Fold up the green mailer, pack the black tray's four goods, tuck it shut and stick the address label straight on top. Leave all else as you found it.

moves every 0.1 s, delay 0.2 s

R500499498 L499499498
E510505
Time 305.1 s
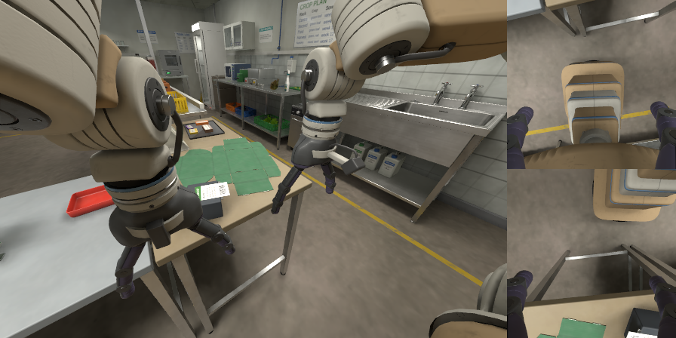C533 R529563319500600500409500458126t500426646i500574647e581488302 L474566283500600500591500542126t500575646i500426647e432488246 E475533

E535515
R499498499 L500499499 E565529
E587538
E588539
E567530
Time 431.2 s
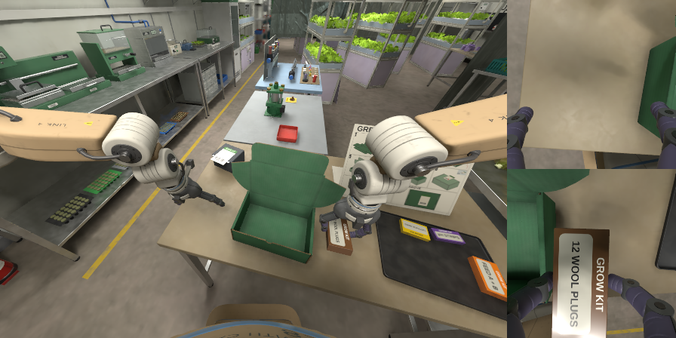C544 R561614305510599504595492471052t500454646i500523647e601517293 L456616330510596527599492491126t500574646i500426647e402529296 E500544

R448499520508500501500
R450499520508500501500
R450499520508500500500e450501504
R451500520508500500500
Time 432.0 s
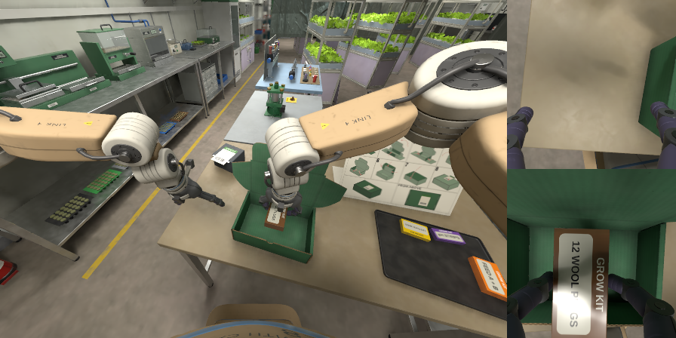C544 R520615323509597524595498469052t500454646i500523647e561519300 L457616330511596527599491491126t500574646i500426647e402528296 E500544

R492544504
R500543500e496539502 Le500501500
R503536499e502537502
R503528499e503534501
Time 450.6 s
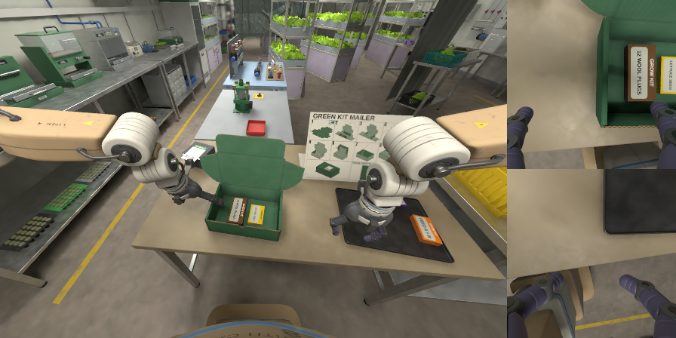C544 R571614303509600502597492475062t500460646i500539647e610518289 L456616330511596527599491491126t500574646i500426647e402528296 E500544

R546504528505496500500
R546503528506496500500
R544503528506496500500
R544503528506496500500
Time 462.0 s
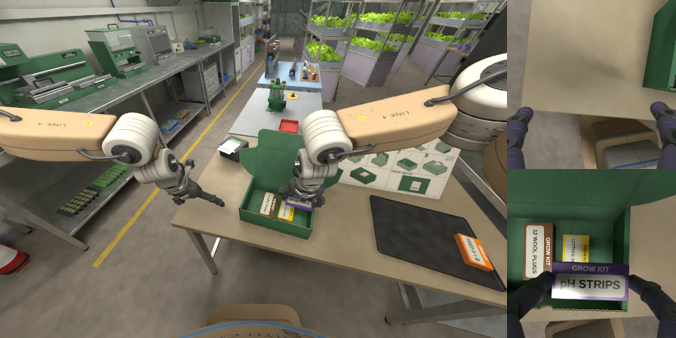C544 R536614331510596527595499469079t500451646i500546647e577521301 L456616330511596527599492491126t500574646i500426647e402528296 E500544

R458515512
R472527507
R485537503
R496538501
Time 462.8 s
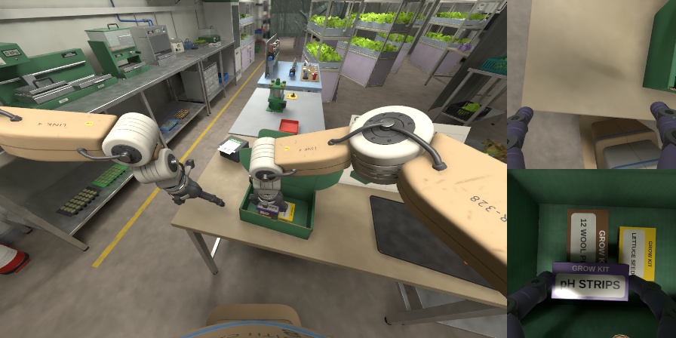C544 R515633337509596527595499470079t500451646i500546647e551537300 L457616330511596527599491491126t500574646i500426647e402528296 E500544

hold
R501499499
hold
hold
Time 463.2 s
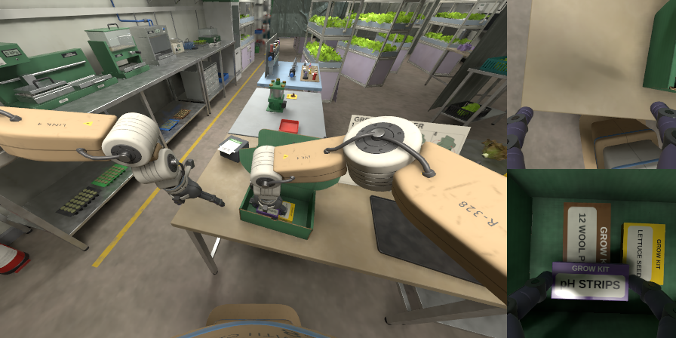C544 R515637337509596528595500470079t500451646i500546647e550541300 L457616330511596527599491491126t500574646i500426647e402528296 E500544

hold
hold
R502499498
hold
R502498499
R502498499
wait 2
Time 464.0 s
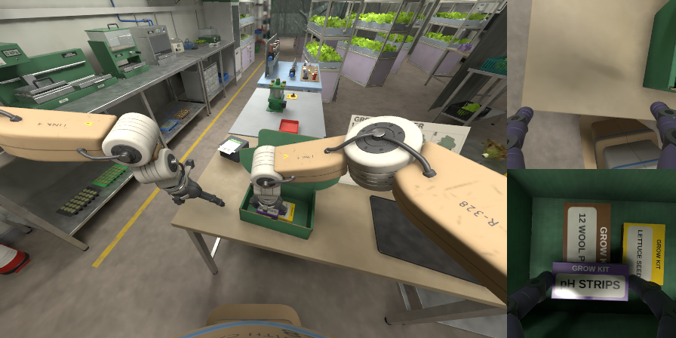C544 R515637337509596528595500470079t500451646i500546647e550541300 L457616330511596527599491491126t500574646i500426647e402529296 E500544

Rt500505500i500493500
R501496499t500501500i500500501
R503484498t500498500i500502500
R505470497t500496500i500504500
R509457496t500489500i500510500
R515454495500502500500t500484499i500519499
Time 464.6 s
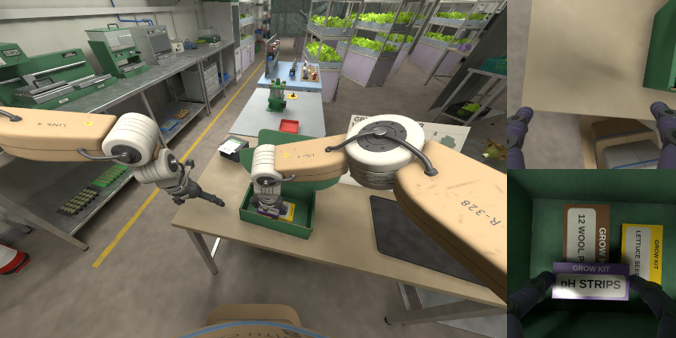C544 R516635337509596528595500470082t500450646i500549647e551539300 L457616330511596527599491491126t500574646i500426647e402528296 E500544

R528460491500506500500t500486500i500515500
R541472487500510500500e534475501
R551484485500512500500t500498500e537477499
R554493484499513500500e536481497
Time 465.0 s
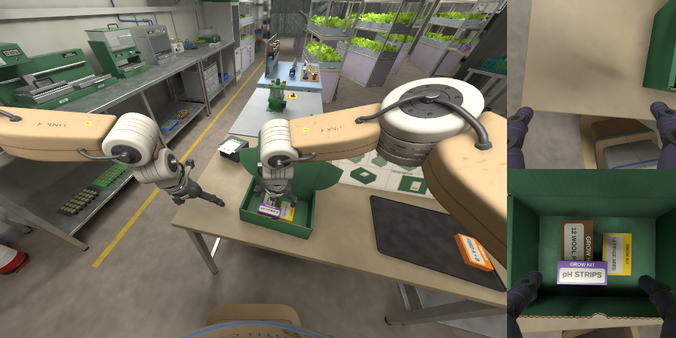C544 R521619336510595528594500467113t500434646i500564647e560527302 L457616330511596527599491491126t500574646i500426647e402529296 E500544

R555497483499514500500t500501500e538488496
R554497484499515499500t500501500
R554498484499515499500
R555498484499515500500
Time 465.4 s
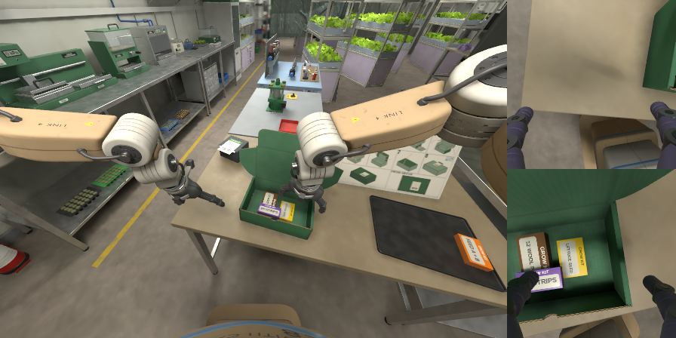C544 R543615330514595526587501450117t500433646i500566647e576519301 L456616330511596527599491491126t500574646i500426647e402529296 E500544

R556499484500515500500
R555499485500515499500
R554500486499516499500
R555500487499516500500e538500480
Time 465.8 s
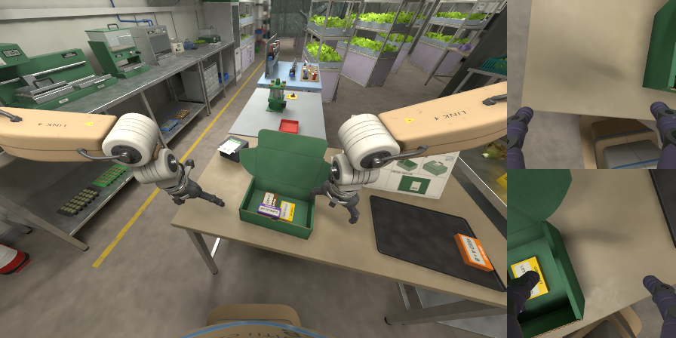C544 R565614324519596522574501433117t500433646i500566647e594518297 L456616330511596527599491491126t500574646i500426647e402529296 E500544

R555501488500517500500e537502478
R554501489500517499500
R554502489500518499500
R555503490500518499500
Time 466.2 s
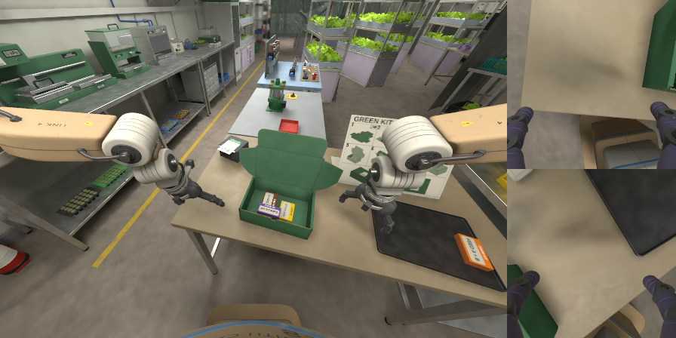C544 R587615319523596517557501418117t500433646i500566647e611518288 L456616330511596527599491491126t500574646i500426647e402529296 E500544

R555503490500517499500
R554503490500517500500
R553502490500517500500
R553502490500518499500
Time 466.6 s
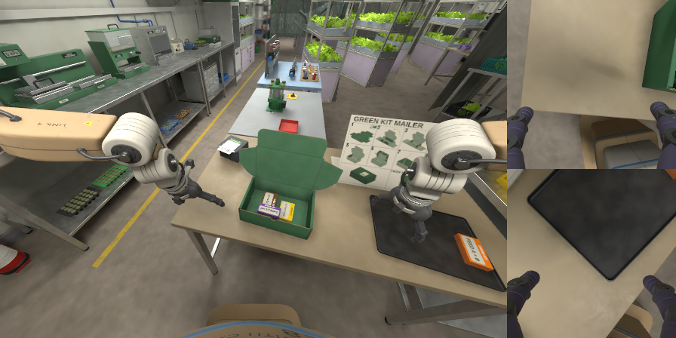C544 R610617315527596510535500406117t500433646i500566647e624522278 L456616330511596527599491491126t500574646i500426647e402529296 E500544

R555502490500518499500
R554502490500518499500
R553502490501517499500
R555502490501518499500
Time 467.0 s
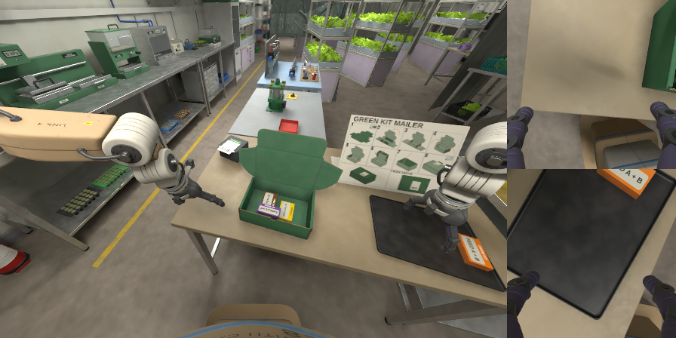C544 R632618311528596503511500401117t500433646i500566647e633526267 L456616330511596527599492491126t500574646i500426647e402529296 E500544

R555502491500518499500
R554502491500518499500
R550502491500516498500
R547501491500515498500
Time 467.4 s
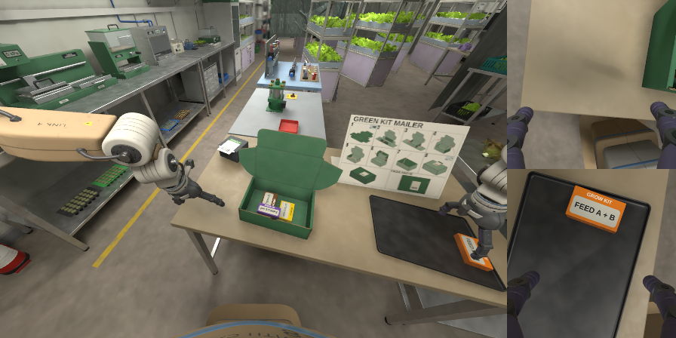C544 R655620307528596495485499401117t500433646i500566647e636530263 L456616330511596527599492491126t500574646i500426647e401529296 E500544

R542501493501513499500
R534500495501511499500
R519499497
R505498499500502499500
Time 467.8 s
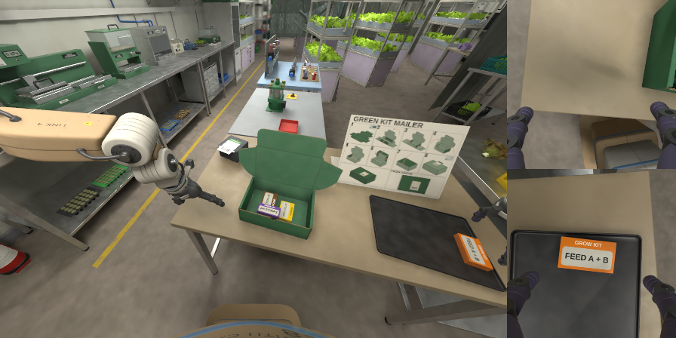C544 R675622304526596489464499407117t500433646i500566647e634533267 L456616330511596527599492491126t500574646i500426647e401529296 E500544

hold
hold
R499515499t500505500i500496500e496517506
R499531499e492530510
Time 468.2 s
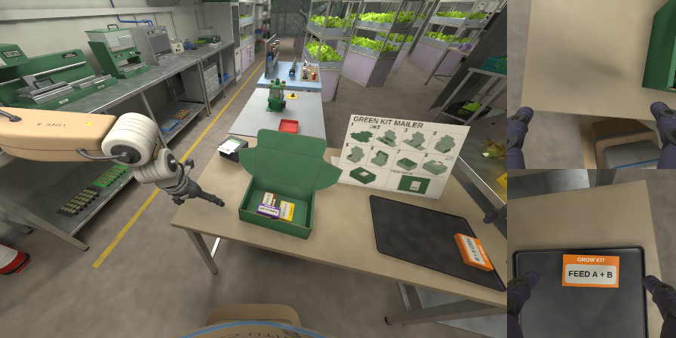C544 R680622303526596488459500409117t500433646i500566647e631536271 L456616330511596527599492491126t500574646i500426647e401529296 E500544

R499540499i500496500e488535513
R498535499t500502500i500496500e486531512
R498530498i500496500
R498522498t500502500i500496500
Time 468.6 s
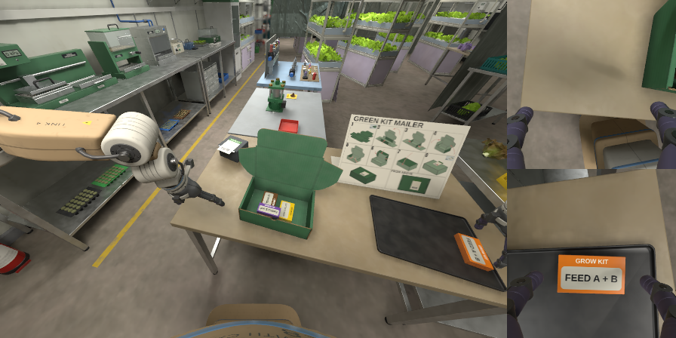C544 R680632304526596487459499409108t500438646i500563647e629544274 L456616330511596527599492491126t500574646i500426647e401528296 E500544

R498512499t500502500i500496500
Rt500503500i500496500
Rt500503500i500496500
Rt500503500i500496500
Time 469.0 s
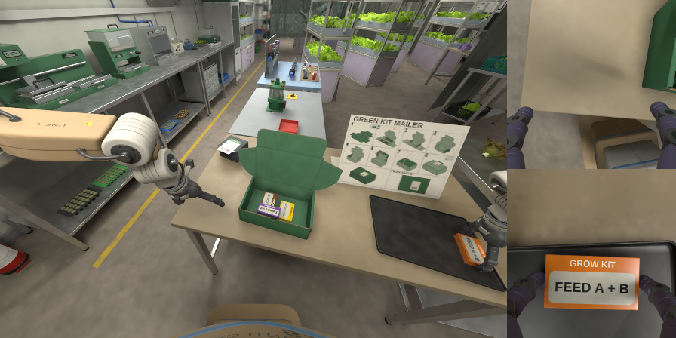C544 R680643304526596487459499409101t500440646i500558647e625554277 L456616330511596527599492491126t500574646i500426647e401529296 E500544

Rt500499500i500498500
Rt500503501i500493501
Rt500507501i500488501
Rt500510501i500486501
Rt500511500i500486500
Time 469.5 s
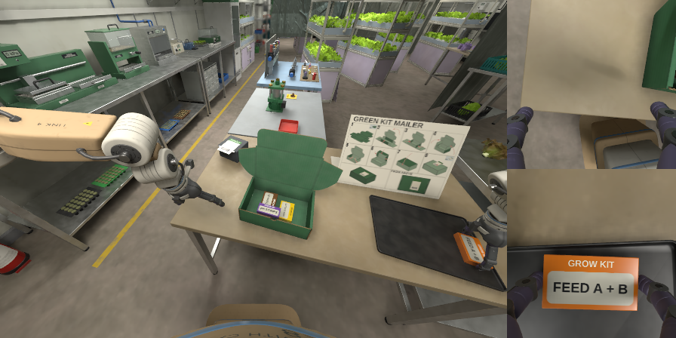C544 R680643304526596488459500409097t500442647i500555647e624554278 L456616330511596527599492491126t500574646i500426647e401529296 E500544

Ri500486500
R498491497
R498478497
R496464498
R492452499500498500500
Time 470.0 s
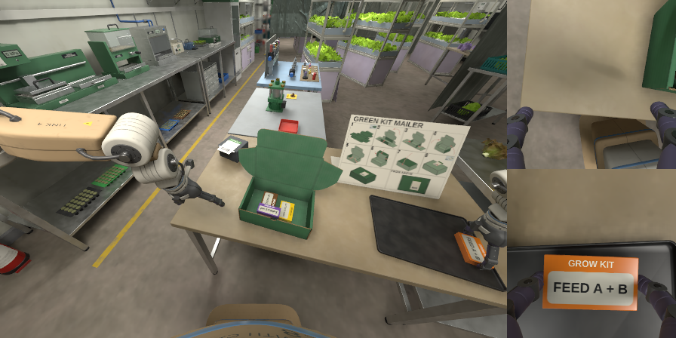C544 R680641304526596488459500409094t500444646i500554647e625553277 L456616330511596527599492491126t500574646i500426647e401529296 E500544

R480452500500494500500
R464464502500489500500
R451477505500485500500
R444487508499483500500
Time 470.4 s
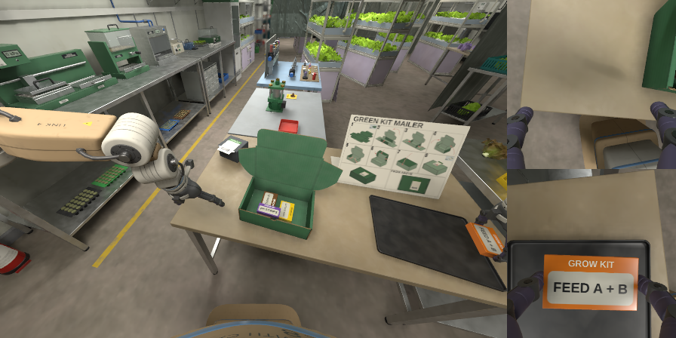C544 R675624304527596490464500407094t500444646i500554647e633540269 L456616330511596527599492491126t500574646i500426647e401529296 E500544

R442493508499482500500e499493500
R440495508499482501500e496489506
R441495507500482501500e494488510
R441495507499482501500e490489517
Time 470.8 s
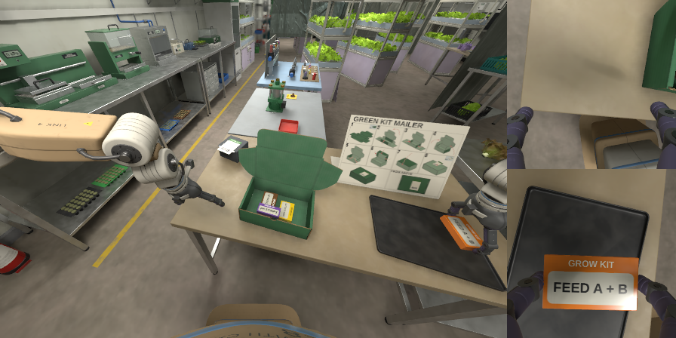C544 R654620308530595497488501401094t500444646i500554647e637535262 L456616330510596527599492491126t500574646i500426647e401529296 E500544

R441495508499482501500e486489523
R440496507499482501500e483487526
R440495508499482501500e481488527
R440495508499482501500e476486530
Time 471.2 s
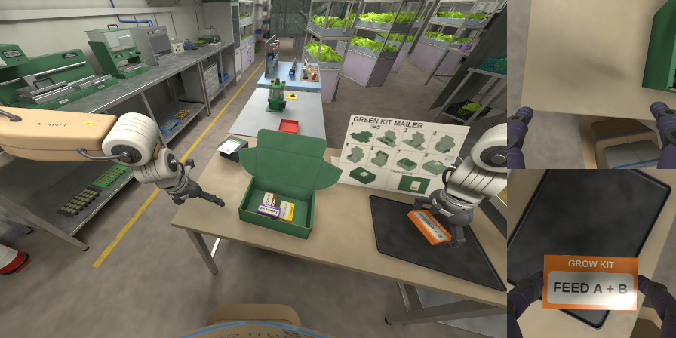C544 R631618312530595504513500401094t500444646i500554647e634530267 L456616330510596527599492491126t500574646i500426647e401529296 E500544

R441495507499482501500e471483531
R442494507500482501500e468484530
R443494508500482501500
R442495509500482501500
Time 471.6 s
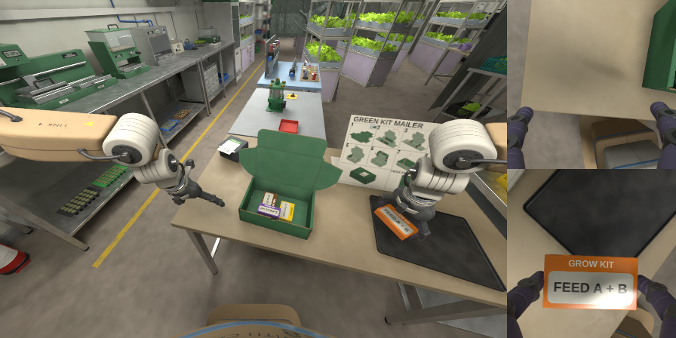C544 R607616316528595511538500407094t500444646i500554647e624524278 L456616330510596527599492491126t500574646i500426647e402529296 E500544

R442495510499482501500e459489527
R443495513500483500500e455487525
R445495515500483500500e456490521
R446496517500484501500e458497518
